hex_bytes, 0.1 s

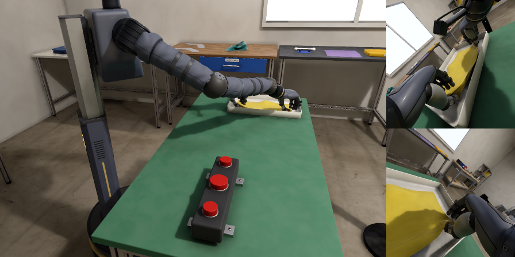R 450 511 1191, 30 94 16, 83 -34 45, 21, tips 15 29 124, 21 65 125, 4 65 125, -12 64 121, -28 67 109. L 227 509 1256, 31 94 14, -86 34 -37, 21, tips 15 -29 124, 21 -65 125, 4 -65 125, -13 -65 122, -28 -67 109. Base. Camera 542, -1 46 89, 100 3 0

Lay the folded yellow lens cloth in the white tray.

7F1819791800800800BE58007E680080381E7FE80081A80080081F8008008198008127EA78F800800800BEA80581F8058037DD7FE8007E78008007E18008007E1800800800800
